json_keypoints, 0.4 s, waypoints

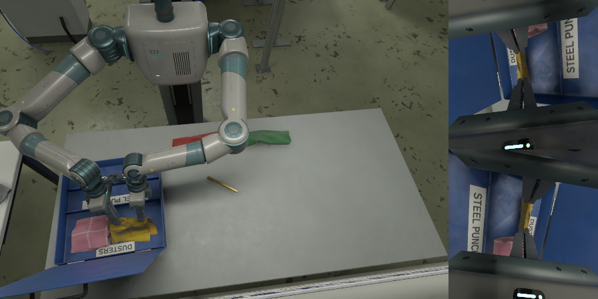R 685 -251 982, 41 13 -90, 90 7 42, 3. L 681 -160 981, 43 -11 -90, -90 -7 -42, 4. Base. Camera 952 91 2045, -45 8 -89, 11 99 4
{"right": {"points": [635.6, -266.3, 1090.2, 674.2, -251.4, 976.9, 695.3, -249.7, 986.7]}, "left": {"points": [629.7, -146.1, 1088.8, 670.0, -160.7, 976.1, 691.8, -159.0, 986.2]}, "base": [0.0, 0.0, 0.000]}

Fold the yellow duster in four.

{"right": {"points": [652.9, -265.8, 1153.3, 680.3, -251.3, 1036.9, 699.2, -249.8, 1043.3]}, "left": {"points": [646.8, -146.9, 1152.8, 676.1, -160.9, 1036.8, 695.0, -159.5, 1043.2]}}
